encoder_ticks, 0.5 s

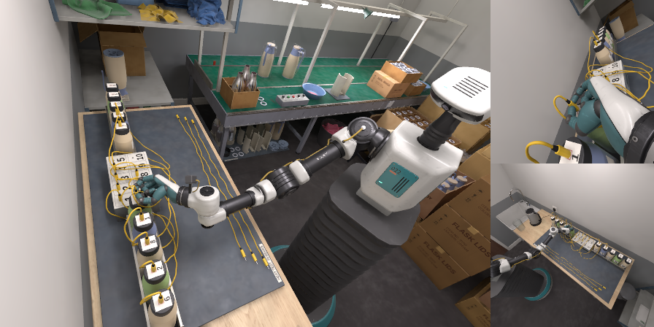R joints 47 18 43 -62 -46 159, 695 -542 222, 91 -34 -25, -34 -94 1, 0, tips 17 37 106, 18 58 108, 7 45 63, -10 43 56, -22 42 51. Torso joints 427. Base. Camera 894 -71 870, -62 -39 -68, -67 71 21
2580,2251,2534,1344,1521,3858,0,17,37,106,18,58,108,7,45,63,-10,43,56,-22,42,51,427,0,0,2048

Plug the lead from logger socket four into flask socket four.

2579,2251,2527,1362,1524,3870,0,21,60,90,24,35,92,7,45,63,-11,43,55,-21,41,52,427,0,0,2048
